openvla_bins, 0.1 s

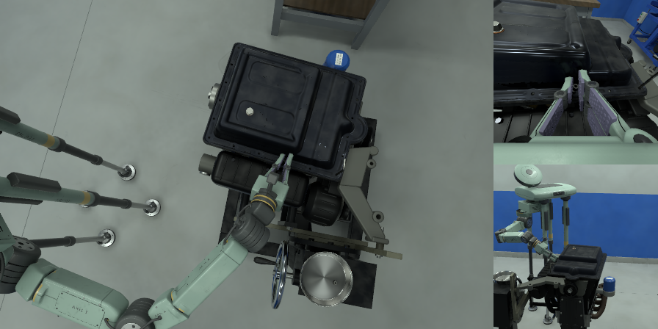R 106 -9 922, 39 -69 61, 91 36 -18, 9. Camera 1885, 0 -17 -99

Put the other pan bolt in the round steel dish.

130 135 121 128 128 137 14
